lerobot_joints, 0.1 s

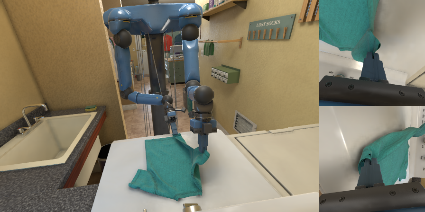R joints -60 -12 103 -44 -65 158, 390 36 972, 77 5 -64, 64 0 77, 2. L joints -11 27 82 2 -91 13, 649 99 1058, 30 -9 -95, -2 99 -10, 2. Torso joints 843. Base. Camera 1113 -103 1478, -91 7 -40, 11 99 -7
{"right_j1.pos": -59.9, "right_j2.pos": -12.2, "right_j3.pos": 103.5, "right_j4.pos": -44.4, "right_j5.pos": -65.4, "right_j6.pos": 157.9, "right_grip.pos": 3, "left_j1.pos": -10.9, "left_j2.pos": 27.2, "left_j3.pos": 81.8, "left_j4.pos": 1.8, "left_j5.pos": -90.8, "left_j6.pos": 13.4, "left_grip.pos": 2, "t1.pos": 843.5, "forward.pos": 0.0, "left.pos": 0.0, "turn_left.pos": 0.0}

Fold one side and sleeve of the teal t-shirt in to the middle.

{"right_j1.pos": -59.9, "right_j2.pos": -12.2, "right_j3.pos": 103.5, "right_j4.pos": -44.3, "right_j5.pos": -65.5, "right_j6.pos": 157.9, "right_grip.pos": 1, "left_j1.pos": -6.7, "left_j2.pos": 26.8, "left_j3.pos": 81.5, "left_j4.pos": 7.4, "left_j5.pos": -90.8, "left_j6.pos": 13.3, "left_grip.pos": 0, "t1.pos": 843.5, "forward.pos": -0.1, "left.pos": 0.0, "turn_left.pos": 0.0}
